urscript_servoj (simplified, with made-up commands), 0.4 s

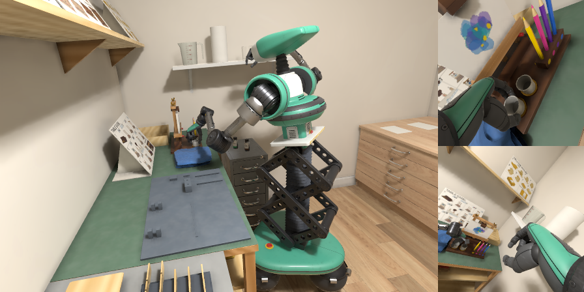R joints -10 86 78 136 104 -71 28, 363 -223 1244, 45 22 -86, 78 37 50, 9, tips 15 29 125, 15 64 126, 7 43 74, -10 40 66, -22 39 60. L joints 51 20 -47 93 11 -88 56, 597 91 811, 1 2 -100, -97 -22 -1, 36, tips 15 -19 124, 24 -71 125, 6 -70 125, -10 -43 56, -22 -42 51. Torso joints 210. Base. Camera -416 1211 1315, 56 -75 -34, -82 -57 -8
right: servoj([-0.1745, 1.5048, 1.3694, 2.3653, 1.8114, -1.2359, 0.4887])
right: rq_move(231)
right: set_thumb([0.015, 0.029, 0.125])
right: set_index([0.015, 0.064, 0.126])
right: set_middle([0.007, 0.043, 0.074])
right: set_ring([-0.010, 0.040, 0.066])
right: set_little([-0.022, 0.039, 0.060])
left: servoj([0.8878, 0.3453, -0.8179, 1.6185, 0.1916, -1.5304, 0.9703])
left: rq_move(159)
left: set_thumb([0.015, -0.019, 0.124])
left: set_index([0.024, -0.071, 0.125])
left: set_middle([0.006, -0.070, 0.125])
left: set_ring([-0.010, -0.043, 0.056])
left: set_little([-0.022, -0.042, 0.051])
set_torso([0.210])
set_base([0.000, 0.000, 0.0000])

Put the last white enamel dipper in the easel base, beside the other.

right: set_ring([-0.011, 0.040, 0.066])
right: set_little([-0.021, 0.038, 0.060])
left: servoj([0.8879, 0.3447, -0.8180, 1.6169, 0.1916, -1.5294, 0.9701])
left: rq_move(131)
left: set_thumb([0.015, -0.013, 0.124])
left: set_index([0.024, -0.078, 0.125])
left: set_middle([0.006, -0.077, 0.125])
left: set_ring([-0.010, -0.042, 0.057])
left: set_little([-0.021, -0.041, 0.051])
